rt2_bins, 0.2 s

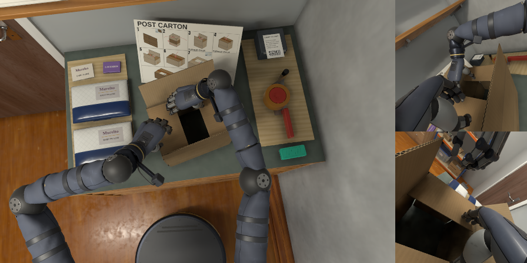R 669 -85 1046, 7 1 -100, -15 99 0, 96, tips 15 -9 123, 21 106 124, 4 106 125, -13 106 121, -28 103 103. L 543 -10 1144, 15 -19 -97, -84 49 -23, 31, tips 15 -23 125, 21 -70 125, 4 -70 125, -12 -70 122, -28 -72 109. Base. Camera 352 -105 2034, 23 -1 -97, -4 -100 0

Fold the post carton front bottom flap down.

0 128 128 128 128 128 128 0 128 128 128 128 128 128 128 128 128 128 128 128 128 128 128 120 124 134 123 134 166 172 128 128 128 128 128 128 128 128 128 128 128 128 128 128 128 128 128 128
